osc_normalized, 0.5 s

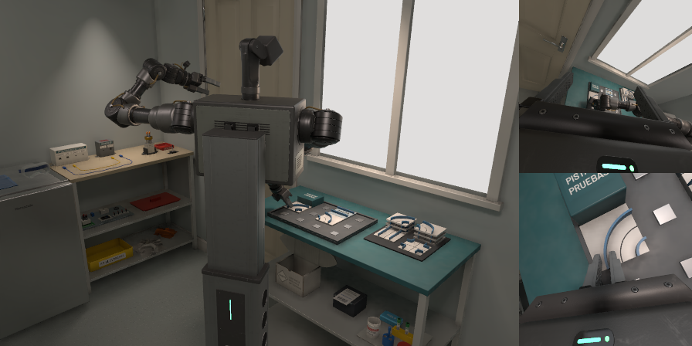R 593 -15 859, 46 -36 -82, -64 -76 -3, 15. L 500 344 1432, 64 -68 -36, -55 -73 41, 110. Base. Camera -1348 -480 1690, 90 29 -32, 31 -95 0

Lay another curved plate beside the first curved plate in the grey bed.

[-0.021, -0.238, 0.204, 0.007, 0.010, -0.050, 0.73, 0.000, 0.000, 0.000, 0.000, 0.000, 0.000, -1.00, 0.000, 0.000, 0.000]
